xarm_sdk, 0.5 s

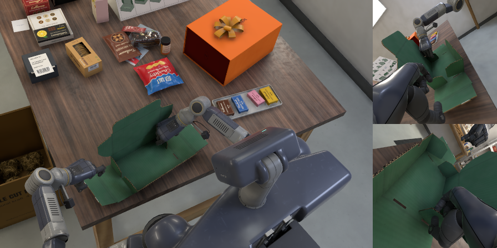R 531 -120 32, 28 5 -96, 0 100 5, 0, tips 17 36 105, 19 51 107, 7 45 62, -10 43 56, -22 42 51. L 486 215 119, 2 -27 -96, -5 96 -27, 29, tips 15 -17 107, 16 -78 107, 6 -44 74, -10 -40 66, -21 -39 60. Base. Camera -179 476 1496, 41 -41 -82, -60 -80 10
right.set_servo_cartesian([531.2, -119.6, 31.6, 177.1, 16.5, 179.1])
right.set_gripper_position(0)
right.move_thumb(16.8, 36.3, 105.0)
right.move_index(19.3, 50.8, 107.2)
right.move_middle(6.5, 45.0, 61.6)
right.move_ring(-10.1, 43.0, 56.0)
right.move_little(-22.0, 41.7, 51.2)
left.set_servo_cartesian([486.0, 214.9, 118.7, -164.4, 0.0, -176.8])
left.set_gripper_position(257)
left.move_thumb(15.3, -16.8, 106.7)
left.move_index(15.9, -78.2, 107.3)
left.move_middle(6.1, -43.5, 74.0)
left.move_ring(-9.8, -40.1, 65.9)
left.move_little(-20.9, -39.2, 59.5)
base.move(0.0, 0.0, 0.0)

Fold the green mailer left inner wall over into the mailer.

right.set_servo_cartesian([528.2, -116.6, 19.9, 177.2, 15.8, 179.8])
right.move_thumb(20.8, 59.1, 90.7)
right.move_index(24.4, 30.1, 89.6)
right.move_middle(6.5, 44.7, 62.6)
right.move_ring(-10.2, 43.3, 55.8)
right.move_little(-21.7, 41.8, 51.3)
left.set_servo_cartesian([480.0, 271.4, 106.6, -157.9, -0.1, -177.6])
left.move_thumb(16.3, -16.4, 107.0)
left.move_index(15.5, -78.1, 107.2)
left.move_middle(6.1, -43.5, 74.3)
left.move_ring(-10.0, -40.2, 66.3)
left.move_little(-21.3, -39.3, 59.9)
base.move(0.1, 0.1, 0.0)
